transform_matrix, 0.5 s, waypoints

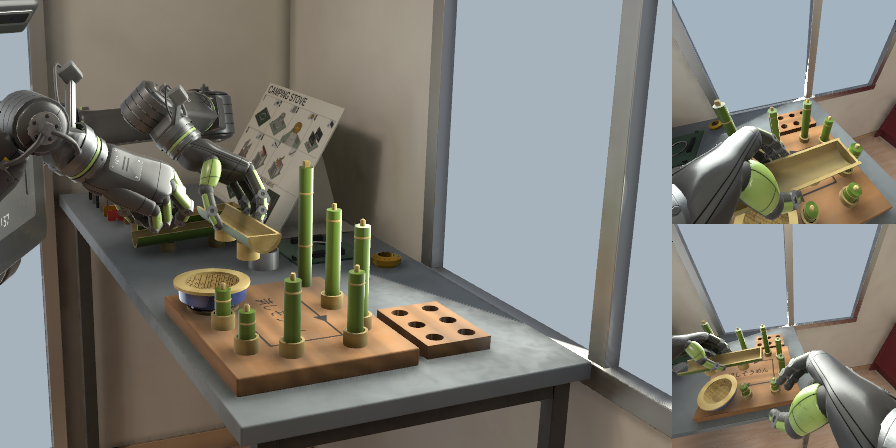R 384 -258 246, -4 64 -77, 100 6 0, 34, tips 15 22 125, 24 71 126, 6 71 126, -10 40 66, -21 39 59. L 458 -38 183, 25 -47 -84, -87 -49 1, 45, tips 15 -16 124, 21 -76 125, 4 -75 125, -12 -73 122, -28 -75 109. Base. Camera 699 -1471 582, -6 96 -27, 100 7 2
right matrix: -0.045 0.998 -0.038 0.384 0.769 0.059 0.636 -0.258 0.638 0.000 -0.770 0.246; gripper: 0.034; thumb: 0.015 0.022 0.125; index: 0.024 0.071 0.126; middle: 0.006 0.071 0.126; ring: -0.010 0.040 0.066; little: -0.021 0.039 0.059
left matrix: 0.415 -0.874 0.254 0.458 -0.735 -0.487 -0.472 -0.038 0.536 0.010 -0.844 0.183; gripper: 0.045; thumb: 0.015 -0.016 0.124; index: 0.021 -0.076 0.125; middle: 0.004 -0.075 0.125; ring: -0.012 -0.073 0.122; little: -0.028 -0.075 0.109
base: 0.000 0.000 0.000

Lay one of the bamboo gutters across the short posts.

right matrix: -0.046 0.998 -0.037 0.384 0.768 0.059 0.637 -0.258 0.638 0.000 -0.770 0.246; middle: 0.006 0.071 0.125; little: -0.022 0.039 0.059
left matrix: 0.413 -0.874 0.256 0.470 -0.734 -0.486 -0.475 -0.122 0.540 0.008 -0.842 0.165; gripper: 0.030; thumb: 0.016 -0.028 0.122; index: 0.021 -0.070 0.124; middle: 0.004 -0.072 0.124
